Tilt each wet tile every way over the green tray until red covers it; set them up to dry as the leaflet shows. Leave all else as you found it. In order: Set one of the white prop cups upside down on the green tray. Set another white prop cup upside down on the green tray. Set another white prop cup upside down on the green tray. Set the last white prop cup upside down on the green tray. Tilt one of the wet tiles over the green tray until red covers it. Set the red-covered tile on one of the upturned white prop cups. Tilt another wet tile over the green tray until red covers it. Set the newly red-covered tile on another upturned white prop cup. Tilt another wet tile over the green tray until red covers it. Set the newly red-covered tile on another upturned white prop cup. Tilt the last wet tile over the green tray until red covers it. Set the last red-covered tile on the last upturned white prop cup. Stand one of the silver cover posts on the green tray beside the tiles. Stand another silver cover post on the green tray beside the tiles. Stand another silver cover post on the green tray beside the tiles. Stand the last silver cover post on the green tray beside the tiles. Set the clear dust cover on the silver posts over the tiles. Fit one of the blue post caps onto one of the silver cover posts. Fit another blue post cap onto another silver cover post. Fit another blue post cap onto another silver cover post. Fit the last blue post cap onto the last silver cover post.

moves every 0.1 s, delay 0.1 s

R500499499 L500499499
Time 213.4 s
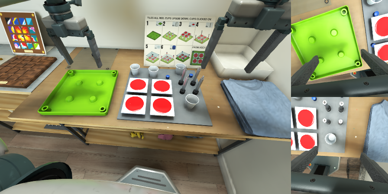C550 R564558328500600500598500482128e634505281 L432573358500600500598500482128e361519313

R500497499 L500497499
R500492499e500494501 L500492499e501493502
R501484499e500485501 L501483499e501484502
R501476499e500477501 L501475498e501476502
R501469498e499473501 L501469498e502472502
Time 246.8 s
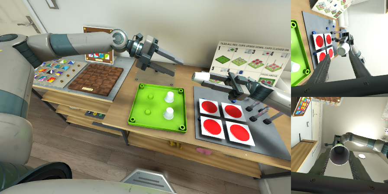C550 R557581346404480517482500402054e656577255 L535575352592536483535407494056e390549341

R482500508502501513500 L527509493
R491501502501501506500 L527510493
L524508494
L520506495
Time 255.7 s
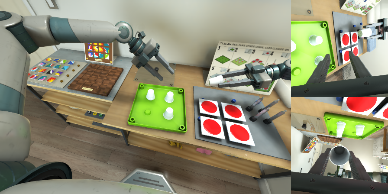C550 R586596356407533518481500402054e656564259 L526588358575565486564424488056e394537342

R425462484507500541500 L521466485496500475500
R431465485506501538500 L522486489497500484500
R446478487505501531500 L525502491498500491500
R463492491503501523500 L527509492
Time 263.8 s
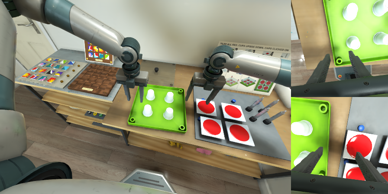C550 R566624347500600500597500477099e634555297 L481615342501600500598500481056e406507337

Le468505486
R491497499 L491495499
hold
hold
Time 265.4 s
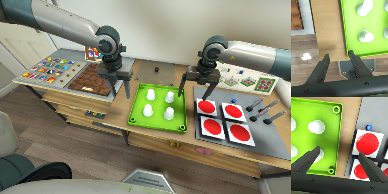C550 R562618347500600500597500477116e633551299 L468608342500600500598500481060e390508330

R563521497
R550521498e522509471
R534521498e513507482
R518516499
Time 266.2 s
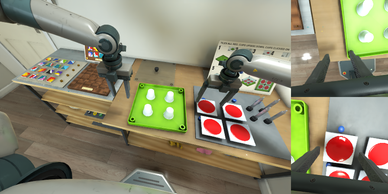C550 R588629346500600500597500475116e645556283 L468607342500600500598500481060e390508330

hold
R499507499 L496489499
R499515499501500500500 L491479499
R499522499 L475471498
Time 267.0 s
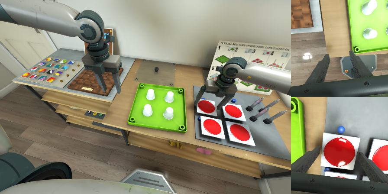C550 R588638346500600500597500474116e645561283 L456597342500600500598500481060e376507320

R500504499 L430473497e444533454
L432475497
L437478497
L451489497
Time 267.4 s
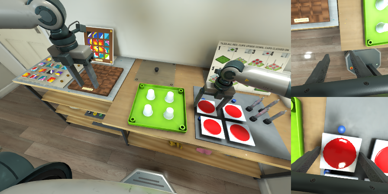C550 R589640346500600500597500474116e645562283 L432588342501600500598499481060e355516303

L466499498
L481503499
hold
L498500499
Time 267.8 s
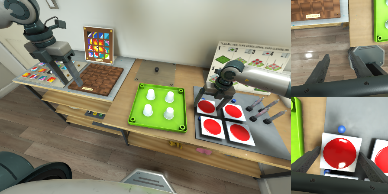C550 R589640346500600500597500474116e646562283 L419586341501600500598499481060e347525295

R500499499
hold
hold
hold
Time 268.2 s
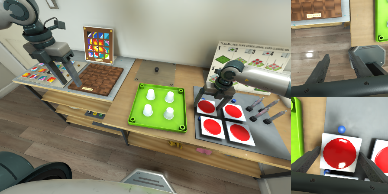C550 R588640346500600500597500474116e645562283 L418586341500600500598500481060e347525294

hold
R501499499 L501499499
hold
hold
R501500499500500500483
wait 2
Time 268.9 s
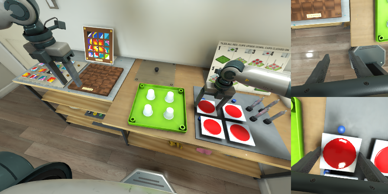C550 R589640346500600500597500475107e645562283 L418586341500600500598500481060e347525295

hold
R500495499
R500486499
R493475500 L501499498
R480466500
R461464501500499499500
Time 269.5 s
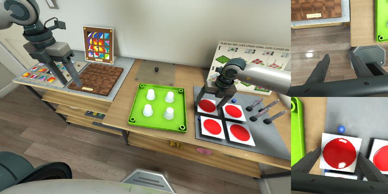C550 R588637346500600500597500474107e645560283 L418586341500600500598500481060e347525294

R442468501
R429473502500498500500
R423477501e454489549
R421478502500498501500
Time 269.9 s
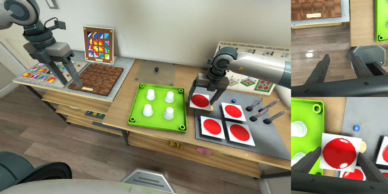C550 R571626347501600500597499475107e637556294 L418586341500600500598500481060e347525295

R421478501500498500500
R421478501500497500500
R421478501
R423479501500498501500
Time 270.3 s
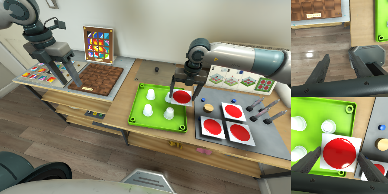C550 R544619348501600500598499478107e619552311 L418586341500600500598500481060e347524294

R426480501500498501500 L501499499
R436486501e444491525
R452496500e458497517
R471504500e473502510
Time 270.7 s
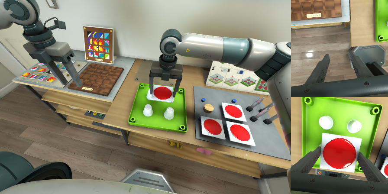C550 R518612349501600500598499480107e598548323 L418586341500600500598500481060e347524294

R487505499e489504504
hold
hold
R501498499500499500500
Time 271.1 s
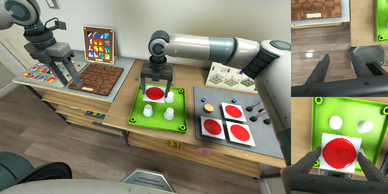C550 R511614350500600500598500480107e592549325 L419586341500600500598500481060e348524294

hold
R501499499
R501499498499500501500
R500499497495500509500
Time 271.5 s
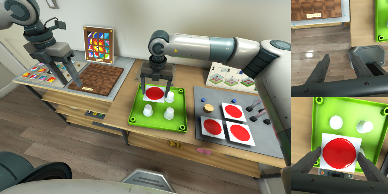C550 R511614350500600500598500481107e592549325 L418586341500600500598500481060e348524294

R499498496490500519500
R499498497485500528500
R499497497482500533500
R498497497481500535500
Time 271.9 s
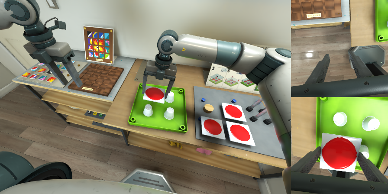C550 R510614349483598490597515481107e600555322 L419586341500600500598500481060e348524295

R497497498481500534500
R498497498482500532500
R498496498482503528500
R499497498479513514500
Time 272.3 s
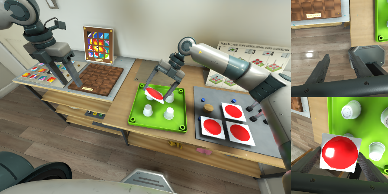C550 R509613348446578470584548474107e609573315 L418586341500600500598500481060e347525294

R500498499473523498500
R501498499467532485500
R500499499462537479500e503481504
R501499498460539476500
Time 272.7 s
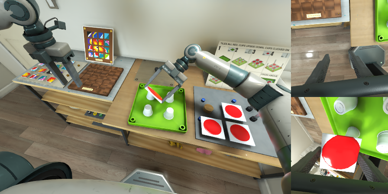C550 R508613348433564463571540442107e612579312 L418586341500600500598500481060e347525294

R501499499459540476500
R501498499458541476500
R501498499458541476500
R501498499458541476500
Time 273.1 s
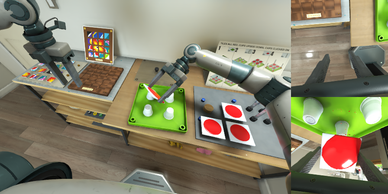C550 R508613348433565463537485408107e613572313 L418586341500600500598500481060e347525294

R501499499459540477500
R501499499462538478500e500479503
R501499499466533480500
R501498499477523486500
